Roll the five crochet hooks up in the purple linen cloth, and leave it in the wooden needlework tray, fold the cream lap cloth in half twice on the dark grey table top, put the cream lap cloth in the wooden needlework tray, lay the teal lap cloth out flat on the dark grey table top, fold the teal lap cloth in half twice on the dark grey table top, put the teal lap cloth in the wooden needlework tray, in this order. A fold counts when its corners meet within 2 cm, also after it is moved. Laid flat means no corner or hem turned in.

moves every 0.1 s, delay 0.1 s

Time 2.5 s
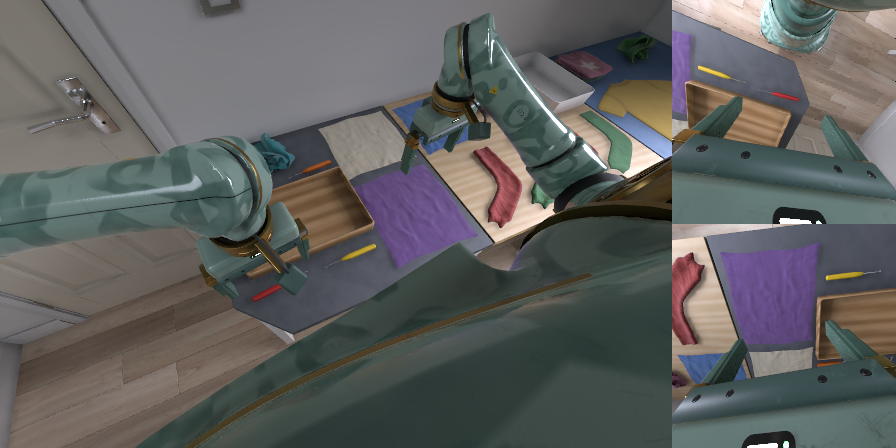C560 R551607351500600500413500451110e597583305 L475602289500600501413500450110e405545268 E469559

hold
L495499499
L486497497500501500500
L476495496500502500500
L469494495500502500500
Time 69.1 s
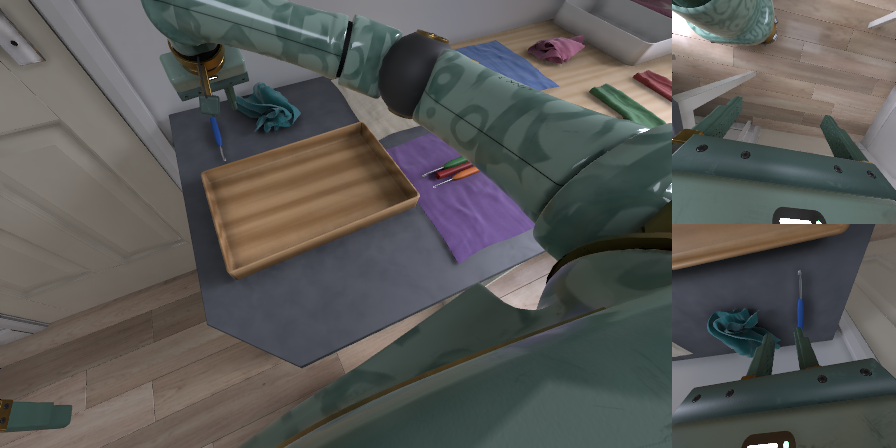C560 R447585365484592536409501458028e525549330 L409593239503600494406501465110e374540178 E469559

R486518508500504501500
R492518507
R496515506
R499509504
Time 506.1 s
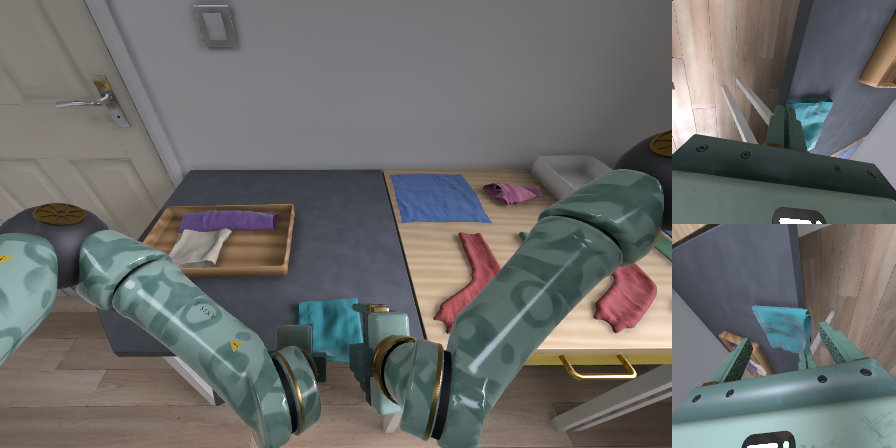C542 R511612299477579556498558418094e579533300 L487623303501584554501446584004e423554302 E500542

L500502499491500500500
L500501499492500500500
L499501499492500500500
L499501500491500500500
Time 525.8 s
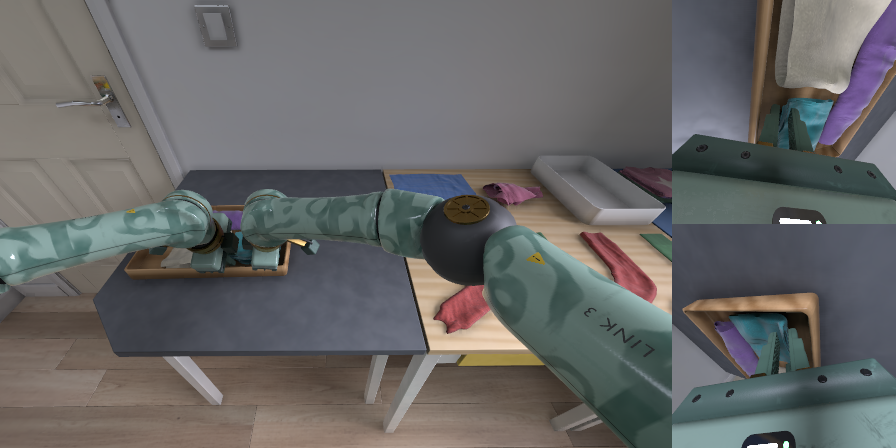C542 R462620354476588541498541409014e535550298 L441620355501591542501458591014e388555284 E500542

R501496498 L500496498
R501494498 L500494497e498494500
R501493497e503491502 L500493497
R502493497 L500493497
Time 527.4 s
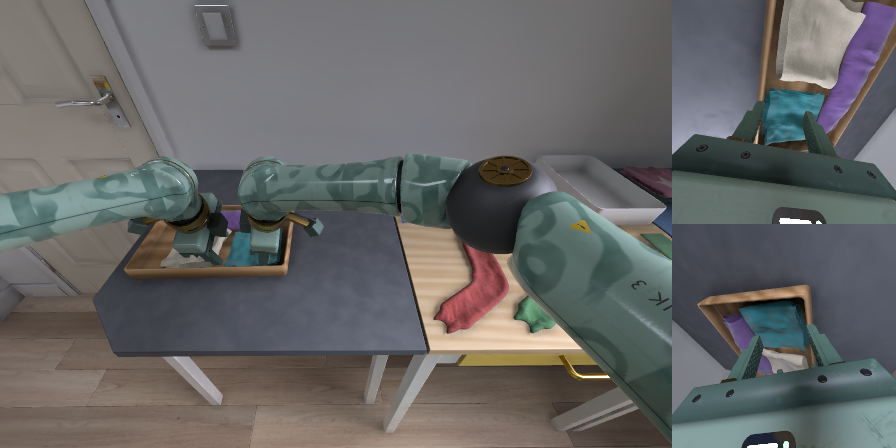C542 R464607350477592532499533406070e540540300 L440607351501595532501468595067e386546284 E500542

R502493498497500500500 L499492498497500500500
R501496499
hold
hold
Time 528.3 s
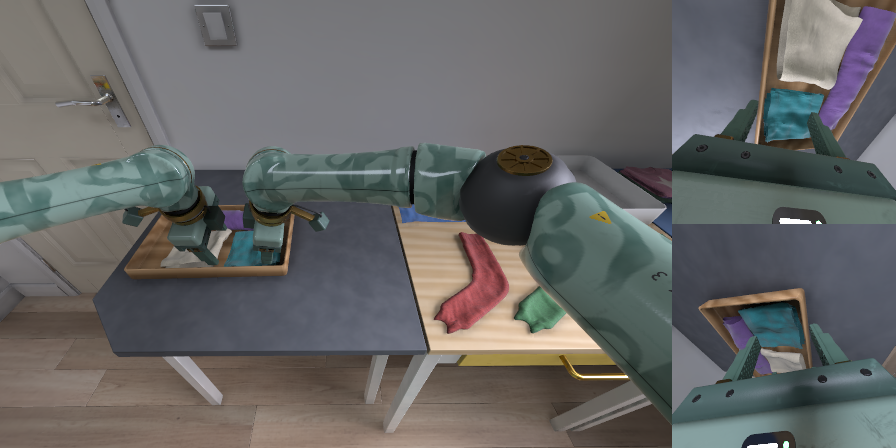C542 R468604347477593529498529404070e544538301 L439604351500596529502471596070e387545285 E500542

R529496483499500499500 L504500503498510503500
R530496482498500499500 L505499504497512503500
R531496483498500499500 L505500505497513503500
R530496483498500498500 L505499506498514503500
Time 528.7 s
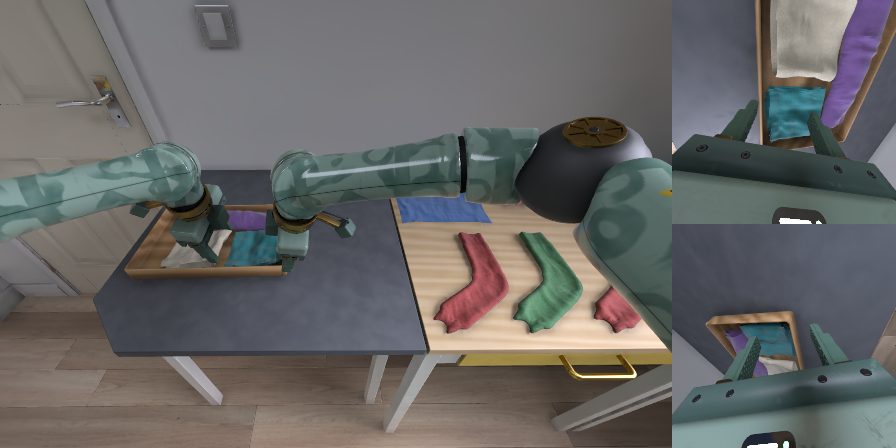C542 R480603340478594527499528404070e557532302 L441605352501597526516475595070e389545287 E500542

R530498482 L506499506498515504500
R530500481 L505499505497515504500
R530502481498501499500 L506500505497514503500
R529503480 L506501505497514503500
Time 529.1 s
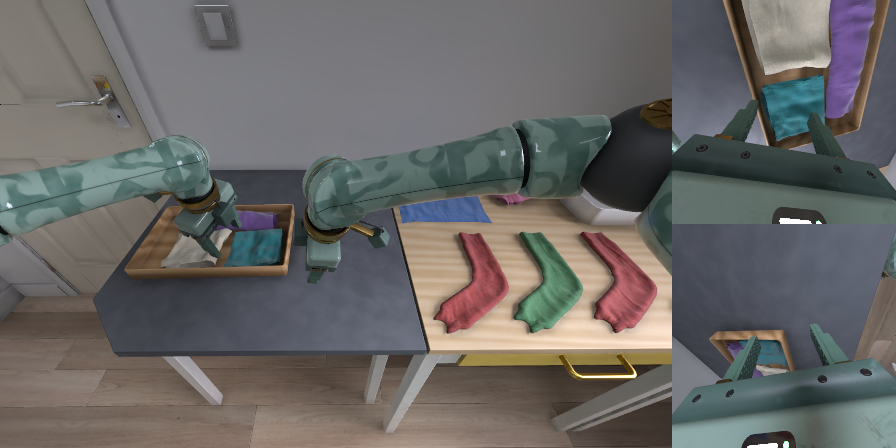C542 R492602332479594526499526404070e570528301 L443605355501598521538480590070e393545290 E500542

R529503480499500499500e527493493 L508501504497515503500
R529504480499500499500 L510501504498515502500
R529504480498500499500 L510502504498514501500
R529505481 L510503504498514501500
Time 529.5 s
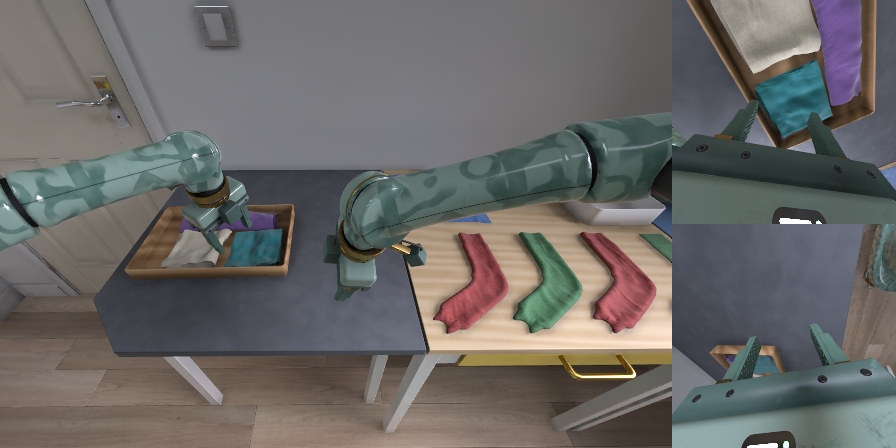C542 R505604324480595525499525403070e582526298 L447606357501599517558486580070e398546293 E500542

R529504481499500499500 L510502505498514502500
R529504480499500499500 L511501504497515502500
R529504480499500498500 L511501503497515501500
R529504481 L511502504498515501500
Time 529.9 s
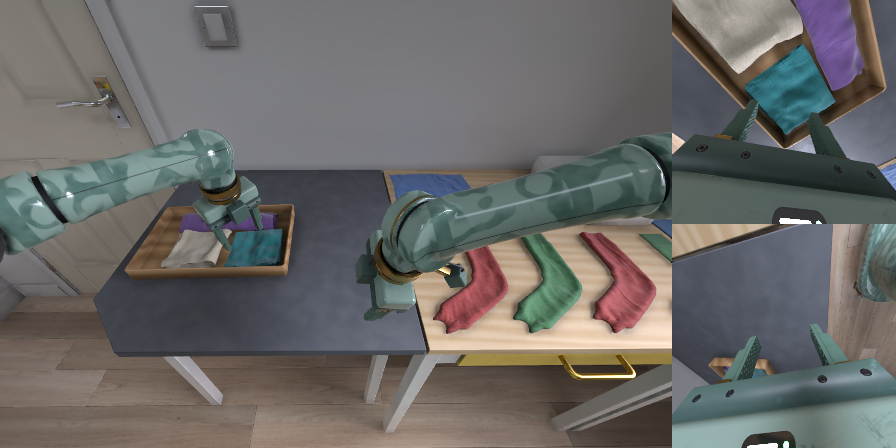C542 R517606315481595523499523403070e594526293 L451607359502599512574491567070e404548296 E500542

R528503482499500499500 L510503504498515501500
R527503482498501499500 L511502504497515501500
R523503484 L511502504497514502500
R518503488 L510502504498514502500
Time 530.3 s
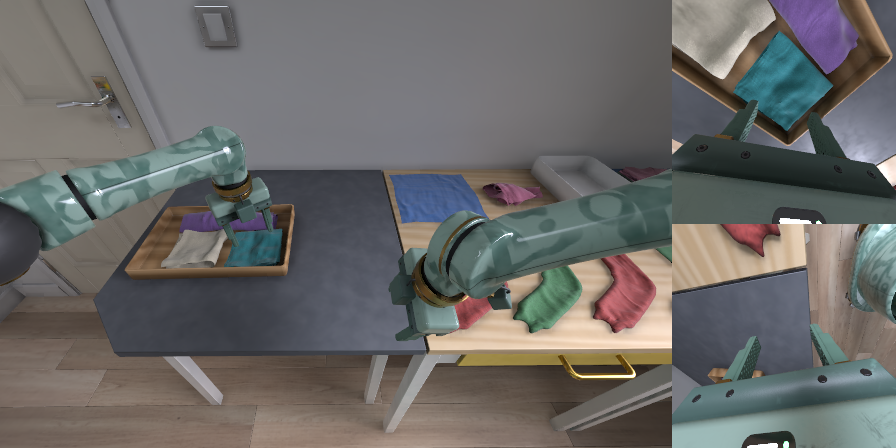C542 R529607307483596522499522402070e605527287 L456608361502600507587494548070e410549299 E500542

R509501493 L510502504498515501500
R503500497 L510502504498515501500
L510503504498514501500
R500500500 L510504504498514502471
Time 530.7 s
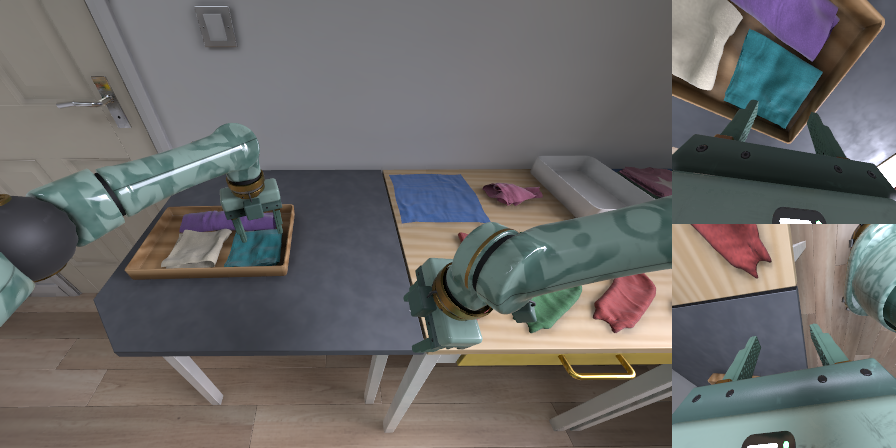C542 R534608303483596521498521402070e610528283 L461609363501600503596498528070e418551301 E500542

L510506503498514501500
L509508502499514501465
L507509501500512500500
L505508501500509500500
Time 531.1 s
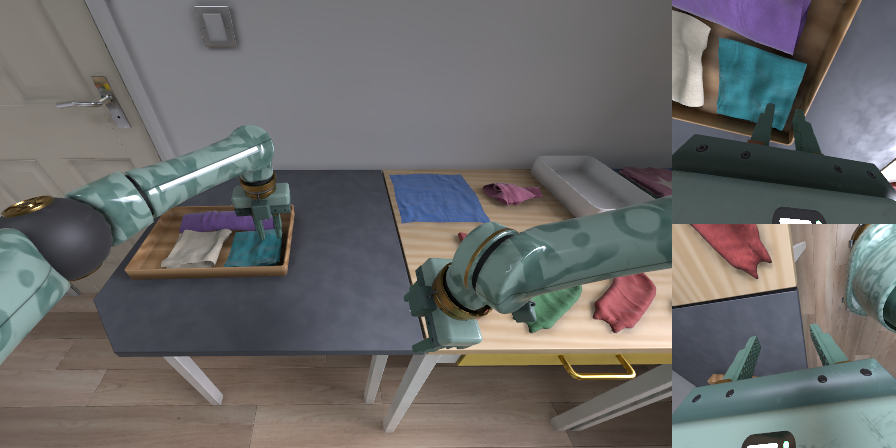C542 R534608304483596521498521402070e609528283 L465612364500600500600500507021e426553303 E500542

L502505500500505500500
hold
L500499499501500500500
hold
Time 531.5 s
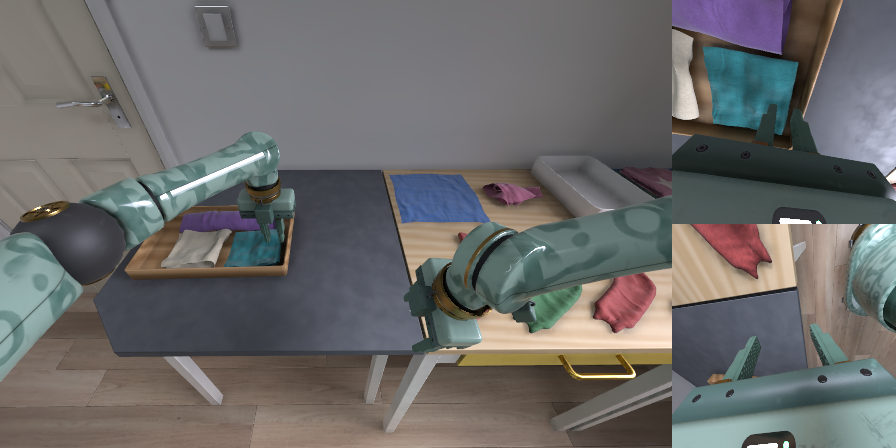C542 R534608304483596521498521402070e609528283 L466615364500600499600500498021e428554303 E500542

hold
L500500500
L500501500500500501500
L501502500500500503500
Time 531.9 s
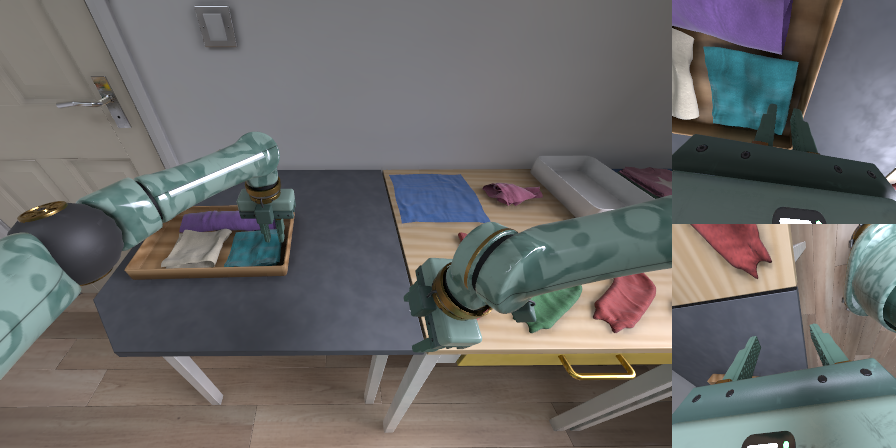C542 R534608304483596521498521402070e609528283 L466615364500600500600500498021e427554303 E500542

L501503500500499505500
L501503500500499506500
L500504500500500505500
L501505500500500505500
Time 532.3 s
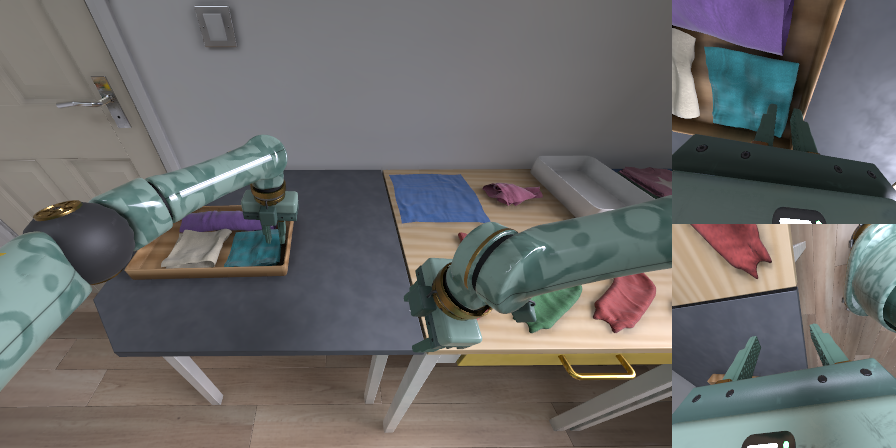C542 R534608304483596521498521402070e609528283 L466616364493600500600507499021e431554303 E500542

L500505499500500504500
L501505499e503499501
L500505500
L500505500
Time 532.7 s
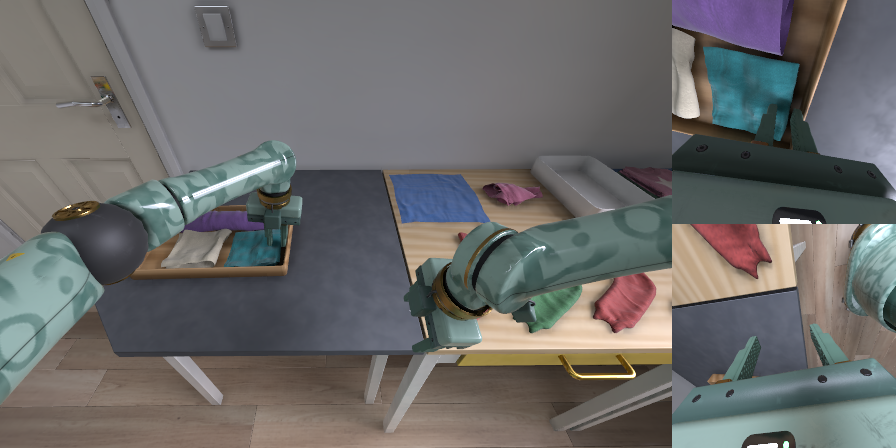C542 R534608303483596521498521402070e609528283 L467619364488599500599512499021e434555303 E500542

L500505499
L500505499
L500504500
L500504500
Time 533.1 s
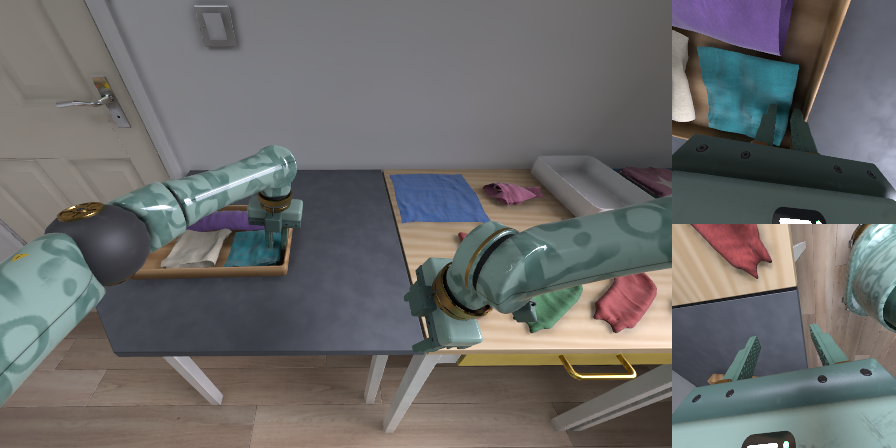C542 R534608303483596521498521402070e609528283 L467621364488599500599512499021e435555303 E500542

hold
hold
hold
L500499499500500500479
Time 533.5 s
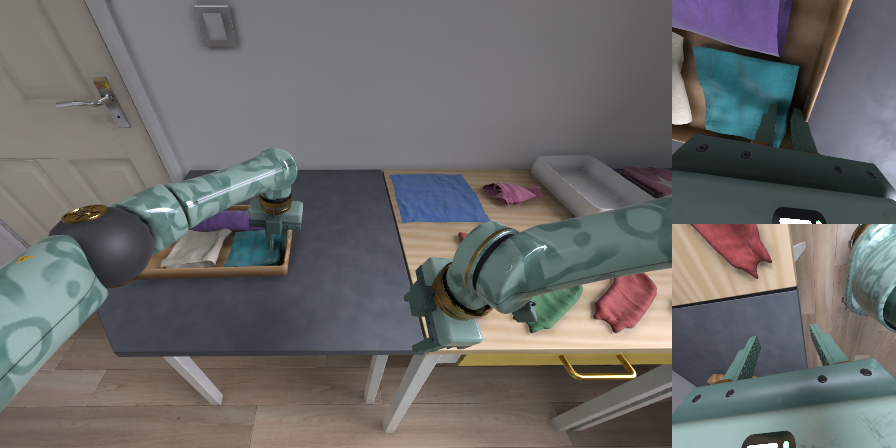C542 R534608303483596521498521402070e609528283 L467622364488599500599512499021e435556303 E500542

L501499499
hold
hold
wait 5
L499497500
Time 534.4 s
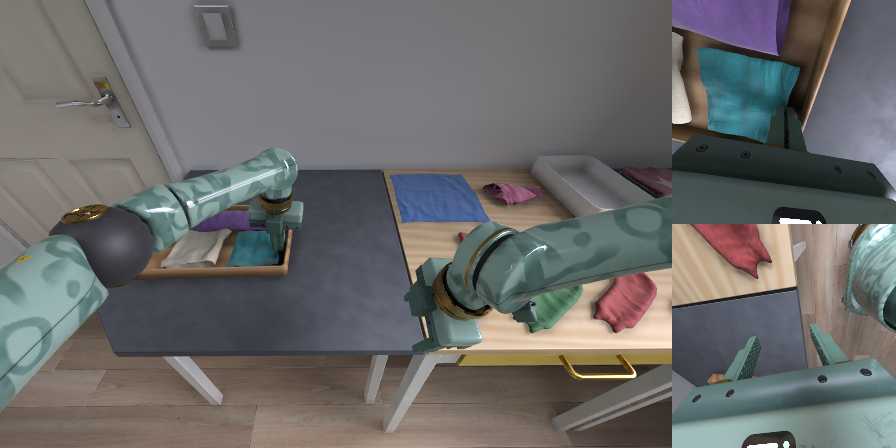C542 R534608303483596521498521402070e609528283 L467622364488599500599512499003e435556303 E500542

L499495500
L498494499
L498493499
L498492500
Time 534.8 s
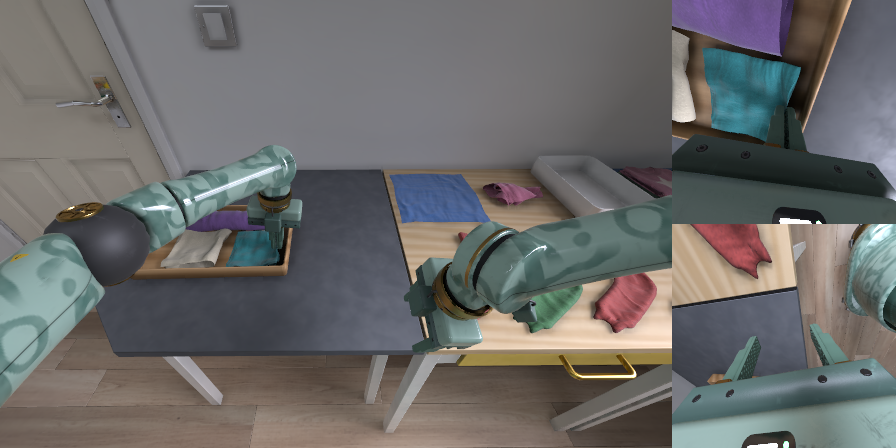C542 R534608303483596521498521402070e609528283 L466620364488599500599512499003e435555303 E500542

L497492500500500501500
L497492499
L497492499500500500500
L498492500500500499500
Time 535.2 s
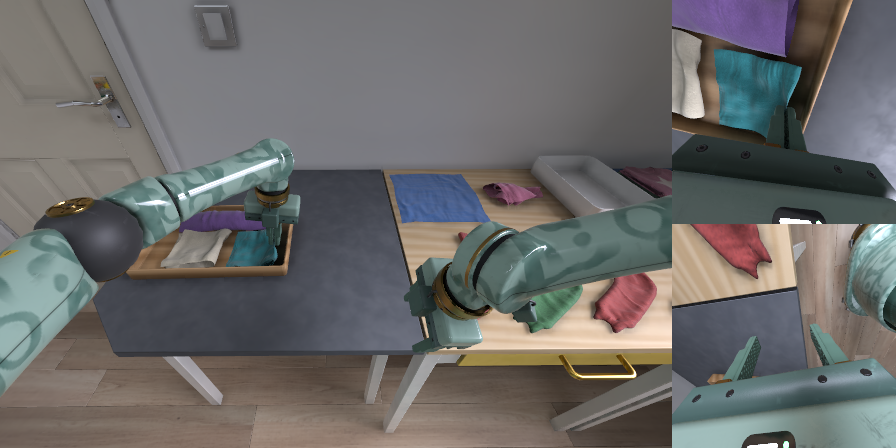C542 R534608303483596521498521402070e609528283 L465617364487599500599513499003e433554303 E500542

L498492500500500499500
L498492499500500498500
L497492499
L497494500500500499500
